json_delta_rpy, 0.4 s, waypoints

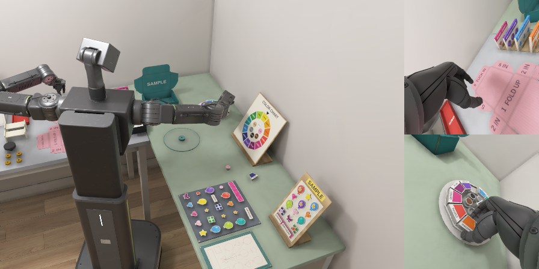R 569 -507 17, 0 1 -100, 95 32 0, 22, tips 13 15 104, 12 63 105, 5 37 56, -8 35 50, -18 34 45. L 416 321 197, 0 0 -100, -100 0 0, 23, tips 12 -14 105, 12 -64 106, 5 -36 62, -9 -34 55, -18 -33 50. Base. Camera -1146 -436 1265, 77 0 -64, 4 -100 5

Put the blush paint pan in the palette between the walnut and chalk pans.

{"right": {"position": {"x": -3.8, "y": -0.7, "z": 32.1}, "grip": 0.29, "thumb": {"thumb_x": 0.1, "thumb_y": -0.4, "thumb_z": 0.0}, "index": {"index_x": 0.0, "index_y": 0.1, "index_z": 0.0}, "middle": {"middle_x": 0.0, "middle_y": -0.1, "middle_z": 6.2}, "ring": {"ring_x": 0.0, "ring_y": -0.8, "ring_z": 4.7}, "little": {"little_x": 0.6, "little_y": -1.1, "little_z": 5.0}}, "left": {"thumb": {"thumb_x": 0.0, "thumb_y": 0.4, "thumb_z": 0.0}, "index": {"index_x": 0.0, "index_y": -0.5, "index_z": 0.0}, "middle": {"middle_x": 0.0, "middle_y": -0.4, "middle_z": -0.5}, "little": {"little_x": 0.2, "little_y": 0.0, "little_z": 0.1}}}
